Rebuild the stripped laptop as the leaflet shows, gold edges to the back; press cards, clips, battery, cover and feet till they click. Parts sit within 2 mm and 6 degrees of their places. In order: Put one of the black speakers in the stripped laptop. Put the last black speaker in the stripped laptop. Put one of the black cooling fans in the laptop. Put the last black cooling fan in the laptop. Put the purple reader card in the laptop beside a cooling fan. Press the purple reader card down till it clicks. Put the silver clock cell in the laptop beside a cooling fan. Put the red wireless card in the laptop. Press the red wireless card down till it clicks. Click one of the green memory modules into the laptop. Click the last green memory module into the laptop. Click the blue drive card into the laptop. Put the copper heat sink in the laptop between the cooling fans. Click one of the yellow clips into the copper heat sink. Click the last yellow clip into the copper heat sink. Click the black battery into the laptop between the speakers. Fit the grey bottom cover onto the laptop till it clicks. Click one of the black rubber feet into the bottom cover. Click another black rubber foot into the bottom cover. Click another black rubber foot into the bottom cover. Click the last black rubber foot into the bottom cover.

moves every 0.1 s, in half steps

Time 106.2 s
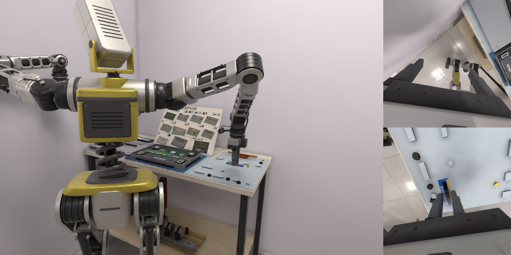C511 R549587493500600500548500588021e546486438 L343532525500600500598500518110e305489465

R407480569e529518548
R404494572e539532566
R400500575e542546585
R400502575e539558599
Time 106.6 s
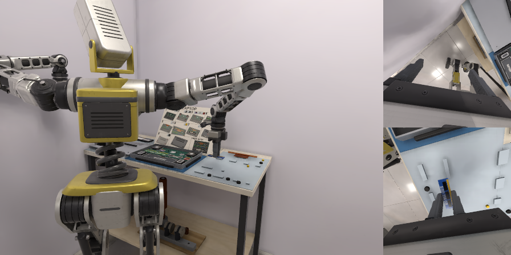C511 R529584508500600500547500588021e553492452 L343532525500600500598500518110e305489465

R401502573
R401500573
R401500573
R403500574
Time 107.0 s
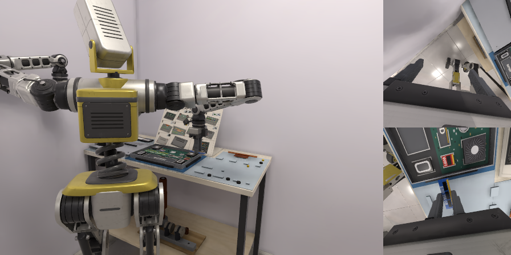C511 R510585522500600500547500588021e557507477 L343532525500600500598500518110e305489465

R403502574
R402506571
R411516564
R428526554e450540586
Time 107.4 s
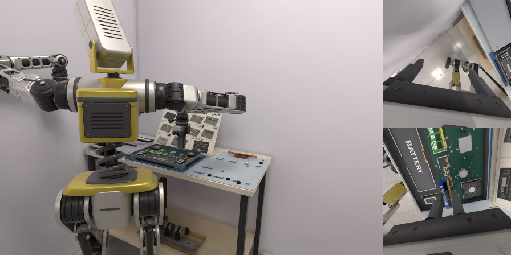C511 R487586539500600500548500588021e549522504 L343532525500600500598500518110e305489465

R455534534
R479534515
R493524502
hold
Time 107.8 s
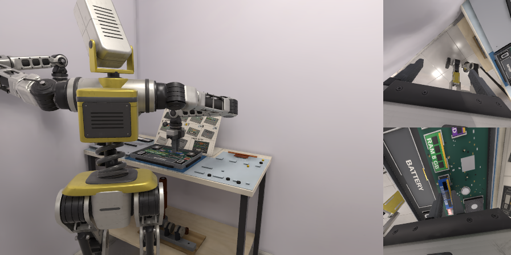C511 R480593543500600500548500588021e543526511 L343532525500600500598500518110e305489465

hold
hold
hold
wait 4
R501508503503500497500
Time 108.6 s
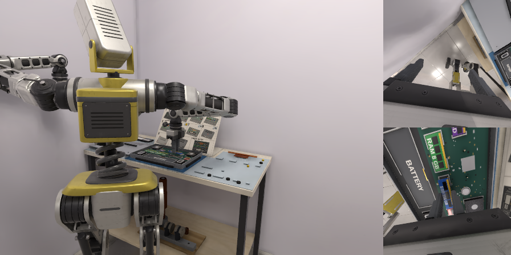C511 R480593543500600500547500588021e544526511 L343532525500600500598500518110e305489465

R503516503507500494500
R502520501507500494500
R501518498504500495500
R500514500503500497500
